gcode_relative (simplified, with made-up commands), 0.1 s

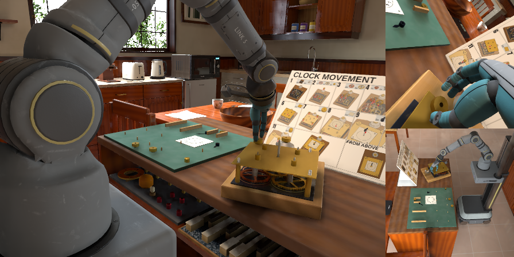R 598 80 110, -1 -1 -100, 92 40 -1, 32, tips 12 17 104, 20 61 105, 6 61 105. Base. Camera -28 -344 323, 65 71 -26, 74 -67 1

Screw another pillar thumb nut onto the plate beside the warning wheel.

G91 G1 X0.0 Y0.0 Z0.0 A0.1 B0.0 C11.4 S32.0
